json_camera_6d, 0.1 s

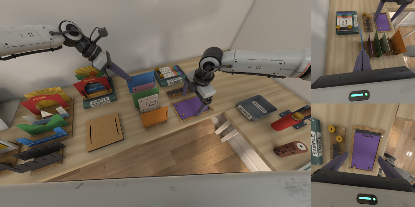R 180 -1 576, 2 53 85, 38 78 -50, 122. L -132 -122 551, 58 40 71, 36 65 -67, 1. Base. Head -2 54. Camera 503, 0 -59 -81
{"right": {"position": [0.180, -0.001, 0.576], "rotation": [0.925, -0.330, 0.188, 0.379, 0.782, -0.495], "gripper": 0.122}, "left": {"position": [-0.132, -0.122, 0.551], "rotation": [0.731, -0.640, -0.236, 0.357, 0.654, -0.667], "gripper": 0.001}, "base": [0.000, 0.000, 0.000], "head": [-0.042, 0.939]}

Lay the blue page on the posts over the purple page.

{"right": {"position": [0.169, -0.025, 0.550], "rotation": [0.919, -0.335, 0.208, 0.392, 0.834, -0.389], "gripper": 0.122}, "left": {"position": [-0.126, -0.159, 0.516], "rotation": [0.714, -0.669, -0.205, 0.364, 0.606, -0.708], "gripper": 0.000}, "base": [0.000, 0.000, 0.000], "head": [-0.043, 0.939]}
